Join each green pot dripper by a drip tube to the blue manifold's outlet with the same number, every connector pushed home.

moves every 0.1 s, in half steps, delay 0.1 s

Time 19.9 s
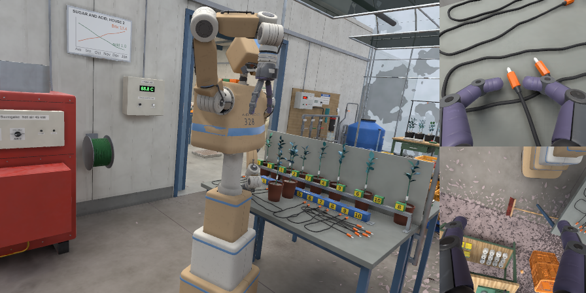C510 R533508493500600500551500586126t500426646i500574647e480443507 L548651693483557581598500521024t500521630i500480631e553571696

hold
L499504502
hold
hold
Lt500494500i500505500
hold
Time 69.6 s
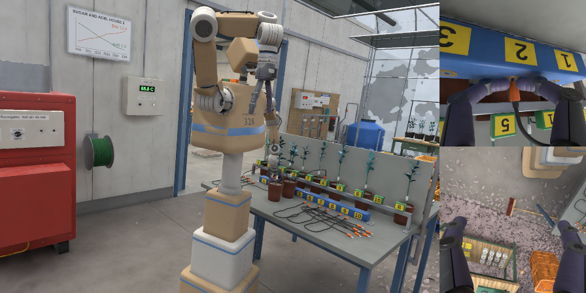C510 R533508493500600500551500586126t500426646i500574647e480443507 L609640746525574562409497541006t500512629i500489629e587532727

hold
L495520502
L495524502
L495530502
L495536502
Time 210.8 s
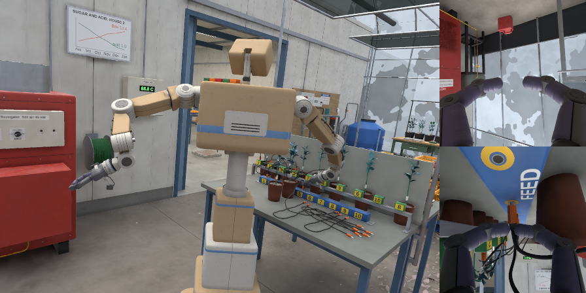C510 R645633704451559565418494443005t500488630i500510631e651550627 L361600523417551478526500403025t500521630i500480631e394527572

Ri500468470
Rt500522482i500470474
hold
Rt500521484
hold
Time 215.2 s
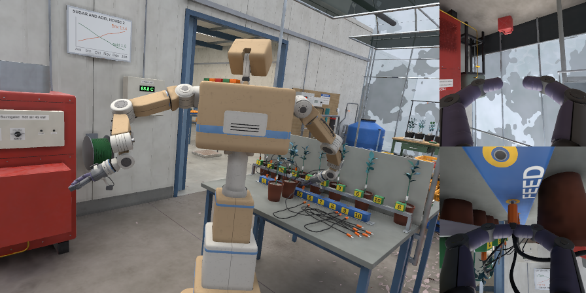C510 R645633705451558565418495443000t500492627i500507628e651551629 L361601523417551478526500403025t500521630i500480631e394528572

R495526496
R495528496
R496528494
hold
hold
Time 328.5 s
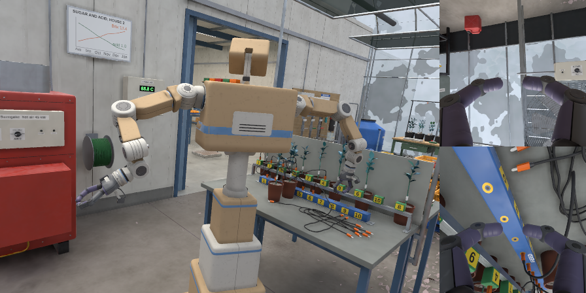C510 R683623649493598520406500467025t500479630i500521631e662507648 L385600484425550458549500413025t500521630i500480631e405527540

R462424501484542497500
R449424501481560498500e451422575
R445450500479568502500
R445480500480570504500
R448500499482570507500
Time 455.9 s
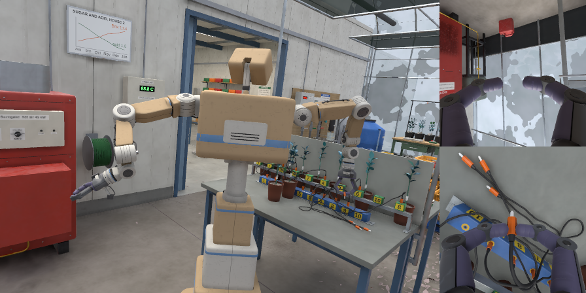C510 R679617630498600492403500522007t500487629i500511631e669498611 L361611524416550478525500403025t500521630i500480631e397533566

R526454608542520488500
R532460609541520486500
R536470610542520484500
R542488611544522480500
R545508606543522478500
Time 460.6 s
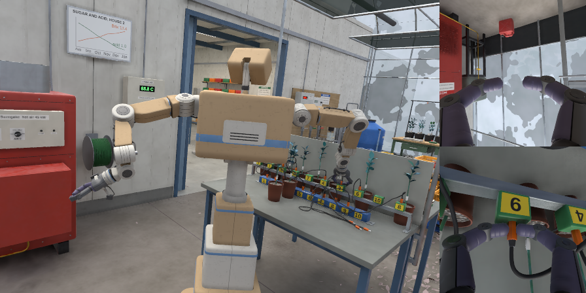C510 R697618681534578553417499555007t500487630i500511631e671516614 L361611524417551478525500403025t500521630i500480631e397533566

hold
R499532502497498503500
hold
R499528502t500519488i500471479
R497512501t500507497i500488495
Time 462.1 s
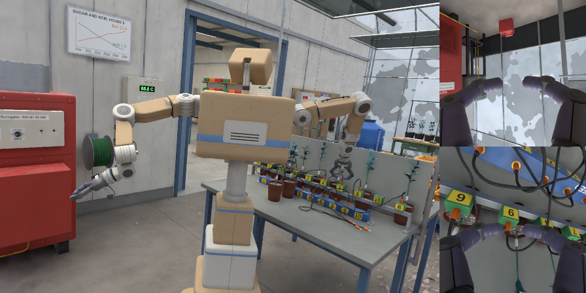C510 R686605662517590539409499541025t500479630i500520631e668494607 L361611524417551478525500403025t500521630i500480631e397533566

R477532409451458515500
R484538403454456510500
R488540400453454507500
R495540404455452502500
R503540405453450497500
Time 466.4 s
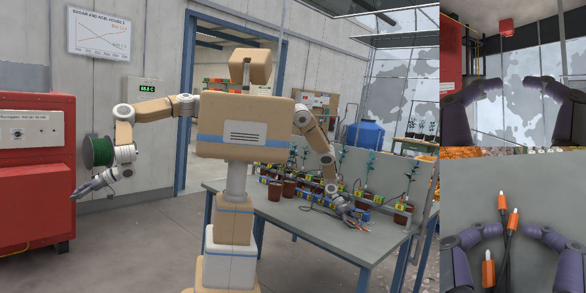C510 R690652601542558430414501450024t500479630i500520631e646565632 L361611524417551478525500403025t500521630i500480631e397533566

hold
Ri500495500
Rt500503500i500495500
Ri500499500
Rt500503500
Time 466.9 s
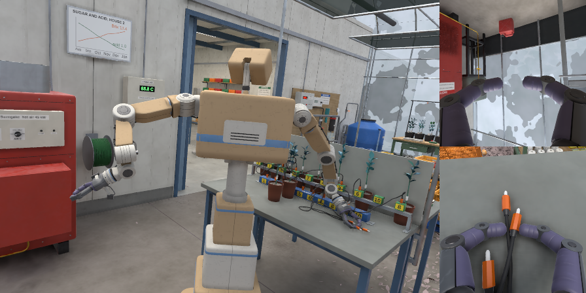C510 R690652601542558430414501450015t500484630i500515631e646565631 L361611524417551478525500403025t500521630i500480631e397533566

Rt500504500i500501500
Rt500504500
Rt500504500
Rt500504499
Rt500504499
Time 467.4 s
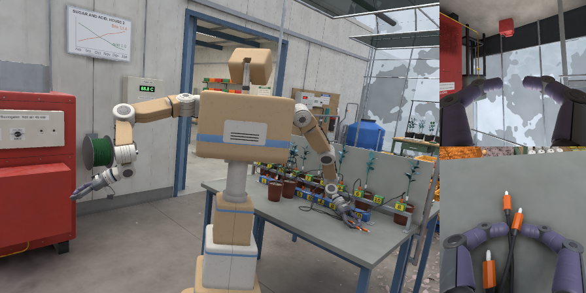C510 R691652601542557430414501449014t500487631i500517631e646565632 L361611524417551478525500403025t500521630i500480631e397533566

Rt500504499
Rt500502498i500494497
Rt500510492i500480488
Rt500518485i500469477
Rt500521483i500467473
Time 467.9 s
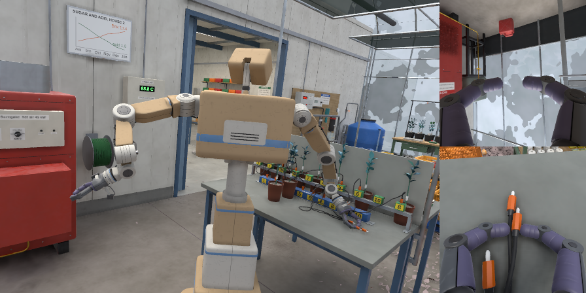C510 R690653600542558430414501450012t500488630i500516630e646565631 L361611524417551478525500403025t500521630i500480631e397533566

R500496500t500518487i500471479
R500488500i500470478
R502478496t500517488i500473481
R503470493t500519486i500470478
R506468492t500521483i500468475
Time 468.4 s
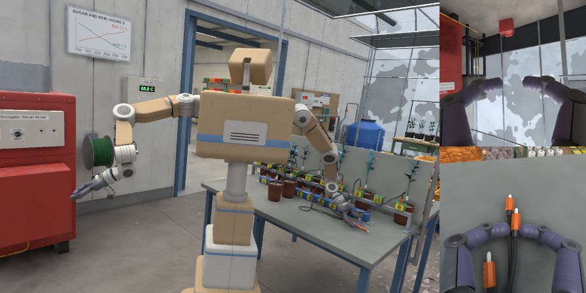C510 R690650600542558430414501449010t500489630i500515630e649563630 L361611524417550478525500403025t500521630i500480631e397533566

hold
R500492500t500519485i500472480
Rt500516488i500477485
Rt500512492i500483491
Rt500510494i500486493
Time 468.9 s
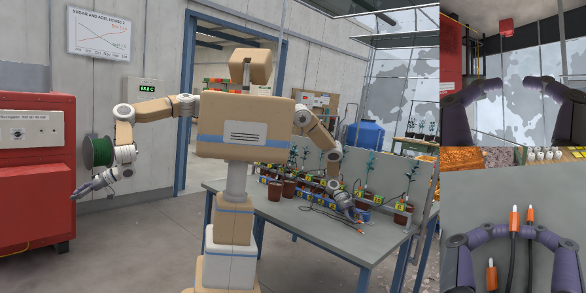C510 R691646599542558430414501449005t500490629i500511628e653559628 L361611524417550478525500403025t500521630i500480631e397533566

hold
hold
R501486503513510506500
R503472503525520513500
R505462504537532516500t500512492i500483491
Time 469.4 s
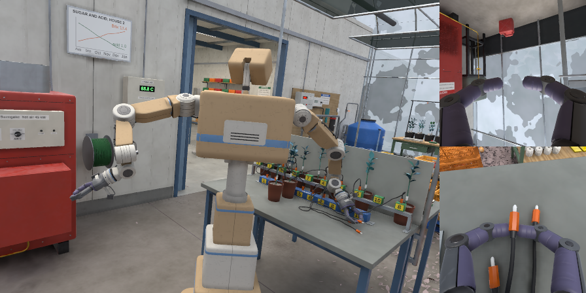C510 R691645600537563432411501454005t500490630i500512628e655557627 L361611525417550478525500403025t500521630i500480631e397533566

R503458508545540518500t500514490i500480488
R504452511548544515500t500516488i500477485
R505454513548548510500t500518486i500475482
R503456517548550506500t500520484i500472479
R504456520547552503500t500521483i500470477
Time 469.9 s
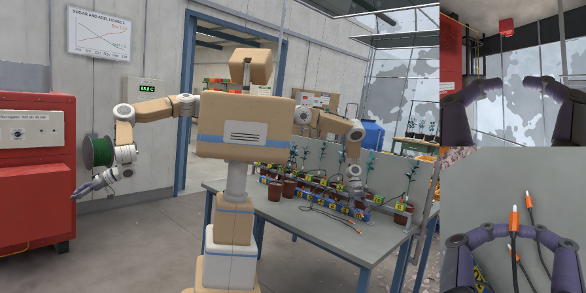C510 R692635602507589455400503491004t500491629i500511628e670528615 L361611524416550478525500403025t500521630i500480631e397533566

R505456522544552500500
R508456526544550495500t500517488i500474479
R512452532544550489500t500518487
R516452538546548486500t500500504i500498504e493444477
R522456545546544481500e493456473
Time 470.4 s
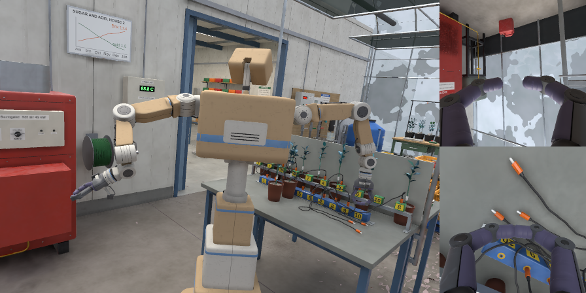C510 R694624610500600493407503537000t500496627i500507628e670504614 L361611524416550478525500403025t500521630i500480631e397533566

R517472532531528485500t500499501i500499501e496476480
R505488513t500511492i500484489
Rt500520483i500473476
Rt500522480i500469471
R502500501497494501500t500518484i500473475
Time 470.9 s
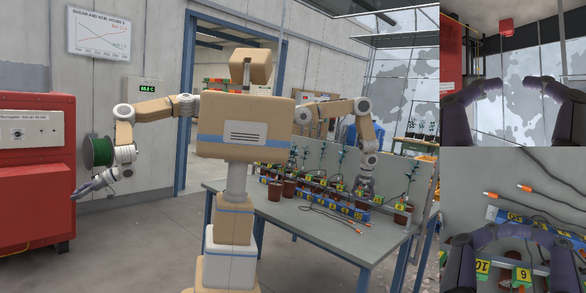C510 R697620616508599510415502552000t500496629i500506630e669498610 L361611524416550478525500403025t500521630i500480631e397533566

R507502494495478502500t500507491i500484486
R516508489491460505500t500491498i500504497
R522516486486444507500t500481503i500516502
R525524483482434505500t500482504i500518503
R527532484479430502500t500488502
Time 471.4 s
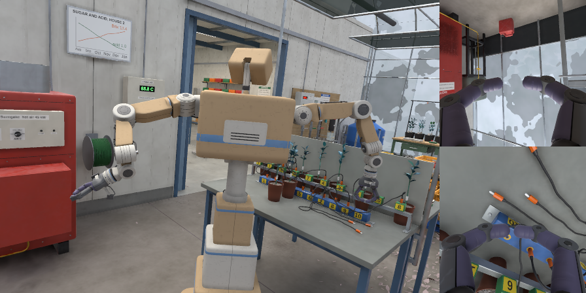C510 R701623613502600504402501520013t500484629i500513629e670502612 L361611524417551478525500403025t500521630i500480631e397533566

R526542485480430500500t500497499i500506501
R524556486481428498500t500500499i500501500
R520564489483432494500t500501500i500499500
R517560492484442493500
R512544497488458492500t500501500
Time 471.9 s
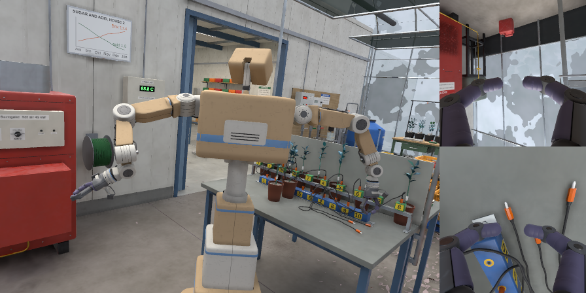C510 R708638608505599488410500457028t500477630i500522630e671519613 L361611524417550478525500403025t500521630i500480631e397533566

R504522500494478495500t500501500i500499500
Rt500501500
Rt500501500i500499500
Rt500501500
hold
R499498502
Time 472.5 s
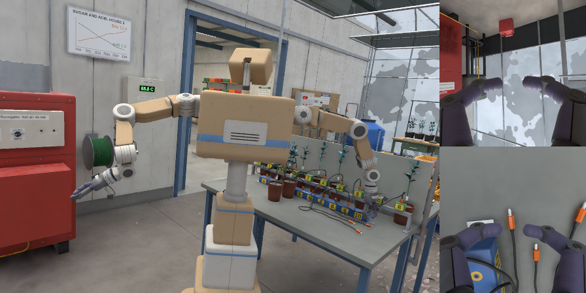C510 R709642608510598485417500444025t500479630i500521630e670526612 L361611524416550478525500403025t500521630i500480631e397533566

R499512508500502500500
R497534516501504498500
R497542516501504498500
R500538509500504500500
R500524504
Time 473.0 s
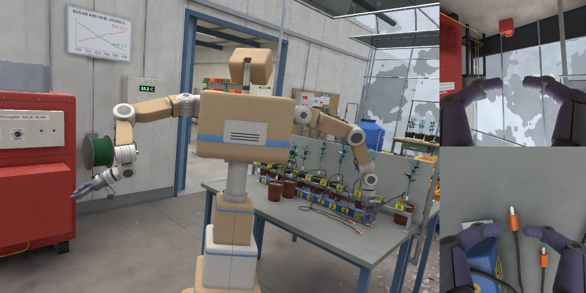C510 R709649610510598486415501447025t500479630i500520630e669533612 L361611524417551478525500403025t500521630i500480631e397533566

R497514501
R493506497497500497500
R488500492494500495500
R483498488490500493500
R480498487485502489500
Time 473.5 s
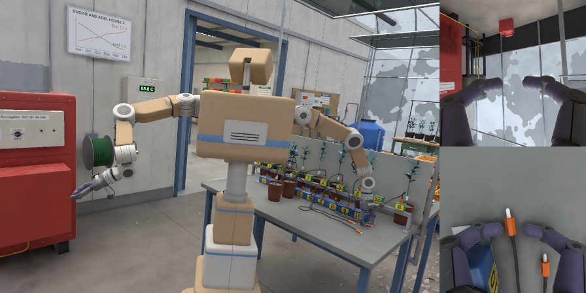C510 R707653609512598482415501447025t500479630i500520630e667538613 L361611524416550478525500403025t500521630i500480631e397533566

R476498485478500486500
R476496485471496482500
R478498486469496482500
R480500487469496482500
R481500489468496479500
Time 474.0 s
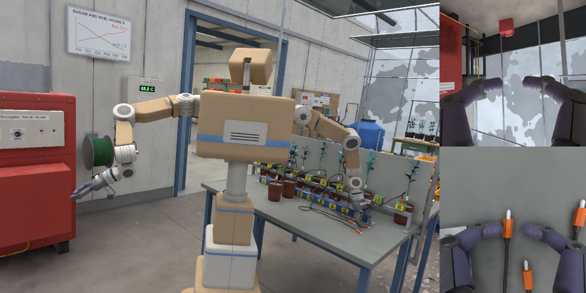C510 R702653604526588461416501446025t500479630i500520630e666540615 L361611524417550478525500403025t500521630i500480631e397533566

R482498492468496479500
R484498493468496479500
R487500494468496479500
R491500496470494478500
R493498497476494480500
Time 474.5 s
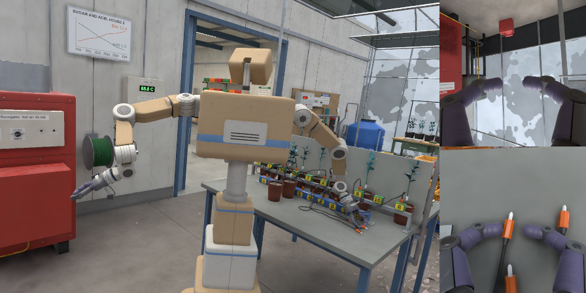C510 R699652601543567440418501442025t500479630i500520630e657555624 L361611524417551478525500403025t500521630i500480631e397533566

R494498499483498488500
hold
hold
hold
hold
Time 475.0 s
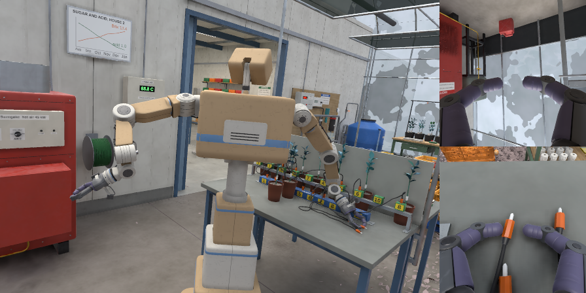C510 R698652601549557434419501441025t500479630i500520630e649564630 L361611524417551478525500403025t500521630i500480631e397533566

hold
R505500509500502500500
R507500514500506500500
R504500511
hold
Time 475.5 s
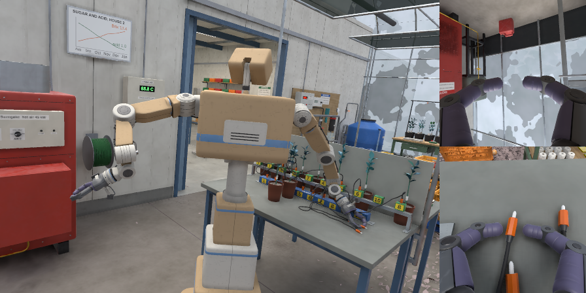C510 R699652602547557433418501443025t500479630i500520630e646566632 L361611524417551478525500403025t500521630i500480631e397533566

hold
R500500500
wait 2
Rt500504500i500495500
hold
Rt500504500
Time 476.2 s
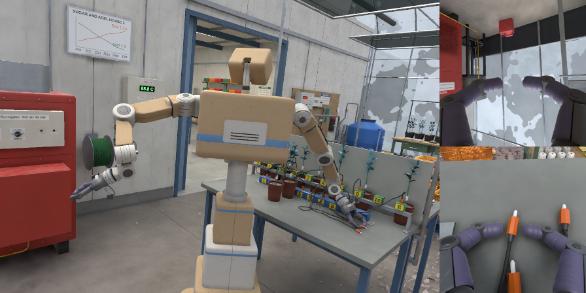C510 R699653603547557433418501443024t500480630i500520630e644566633 L361611524417551478525500403025t500521630i500480631e397533566

Rt500503500i500495500
Rt500503500i500496500
Ri500496500
Rt500503500i500495500
Rt500501500i500498500
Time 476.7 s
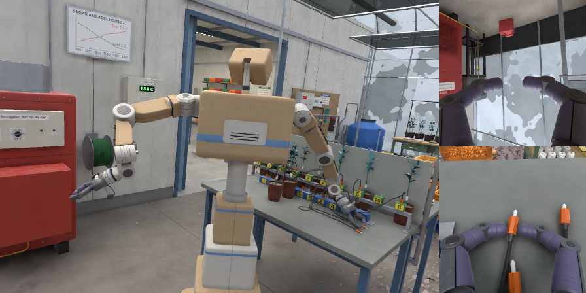C510 R699653603547557433418501443012t500485630i500513630e644566633 L361611524417551478525500403025t500521630i500480631e397533566

Rt500507496i500488493
Rt500515489i500476482
Rt500518486i500473477
R502492501t500514491i500477483
R503482499t500512494i500480487
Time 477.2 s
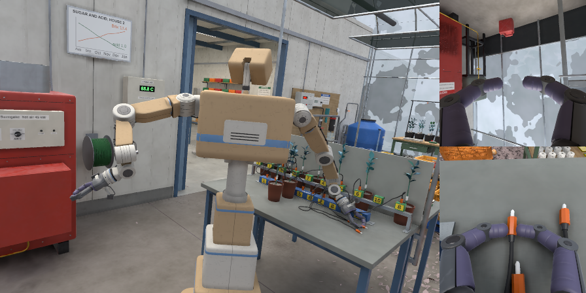C510 R699653603547557433418501443008t500487628i500511630e644567633 L361611524417551478525500403025t500521630i500480631e397533566

R505470494t500510496i500483490
R504464491
R503474493t500509495i500483489
hold
hold
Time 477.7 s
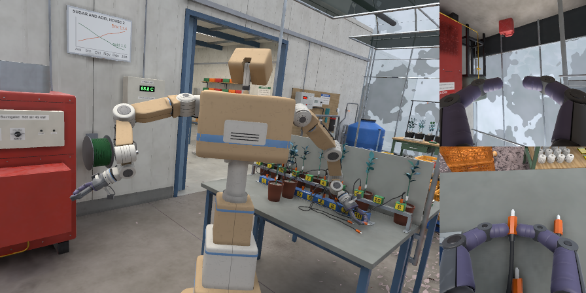C510 R700647601547557433418501443008t500487629i500511631e653559629 L361611524416550478525500403025t500521630i500480631e397533566

hold
R499486502512512508500
R498472504526524516500
R498462504539536520500t500510494i500481487
R498456505549546522500t500513492i500478484
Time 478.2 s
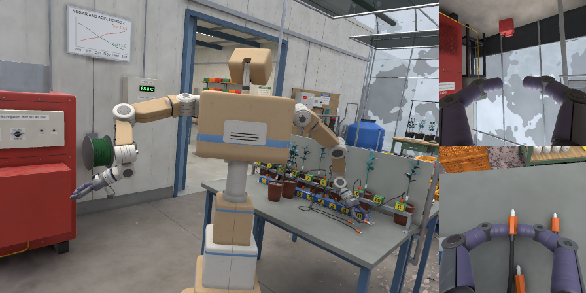C510 R699644602538566435413501450008t500487629i500511631e659552626 L361611524417550478525500403025t500521630i500480631e397533566

R496454509551550518500t500515490i500475480
R499454513551554514500t500517488i500472477
R499458517549556509500t500519486i500470473
R499458522547558503500t500521485i500468470
R497460525547558499500
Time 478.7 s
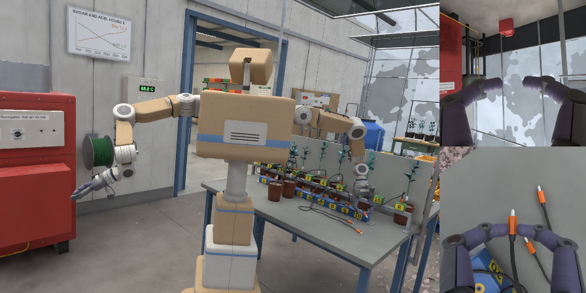C510 R698634605504593463400502495007t500488629i500511631e670523614 L361611524416550478525500403025t500521630i500480631e397533566

R500460529549556493500e499424482
R505458537551554488500i500467470e496436474
R510462546552552482500e495452478
R518468554555548474500
R524480563556542468500
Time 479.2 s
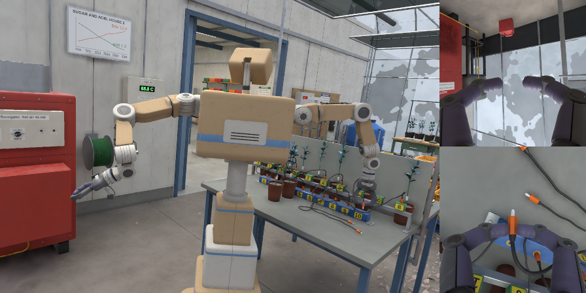C510 R699625615505600506411502545007t500488629i500511631e670504610 L361611524416550478525500403025t500521630i500480631e397533566

R533500572554536463500
R535522573551530459500
R528544554543520462500
R517554532534512469500
R505536513519504482500
